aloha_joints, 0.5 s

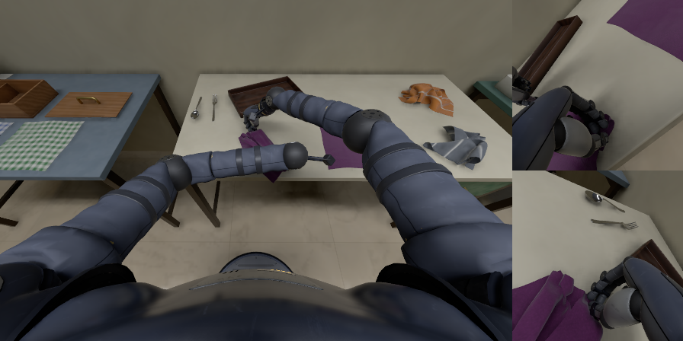R joints 78 6 -99 44 98 -38 -14, 695 19 854, 0 0 -100, 67 74 0, 0, tips 14 40 123, 23 53 125, 6 53 125, -10 41 65, -21 39 58. L joints 58 1 -83 90 21 -88 77, 493 -125 856, 1 0 -100, -99 13 0, 4, tips 15 -37 125, 24 -56 126, 6 -57 126, -10 -40 66, -22 -39 59. Torso joints 705. Base. Head 0 57. Camera 118 0 1403, 54 0 -84, 0 -100 0
[1.007, 0.014, -1.448, 1.571, 0.369, -1.528, 1.347, 0.04, 0.015, -0.037, 0.125, 0.024, -0.056, 0.126, 0.006, -0.057, 0.126, -0.010, -0.040, 0.066, -0.022, -0.039, 0.059, 1.360, 0.109, -1.729, 0.770, 1.711, -0.658, -0.251, 0.00, 0.014, 0.040, 0.123, 0.023, 0.053, 0.125, 0.006, 0.053, 0.125, -0.010, 0.041, 0.065, -0.021, 0.039, 0.058, 0.705, 0.000, 0.000, 0.000, 0.000, 1.001]

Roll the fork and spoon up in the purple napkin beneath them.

[1.083, 0.041, -1.387, 1.681, 0.451, -1.609, 1.300, 0.04, 0.015, -0.037, 0.125, 0.024, -0.056, 0.126, 0.006, -0.056, 0.125, -0.010, -0.040, 0.066, -0.021, -0.039, 0.060, 1.357, 0.106, -1.729, 0.764, 1.714, -0.659, -0.257, 0.00, 0.015, 0.039, 0.124, 0.023, 0.055, 0.125, 0.006, 0.053, 0.125, -0.010, 0.041, 0.064, -0.021, 0.039, 0.058, 0.704, 0.000, 0.000, 0.000, 0.000, 1.000]
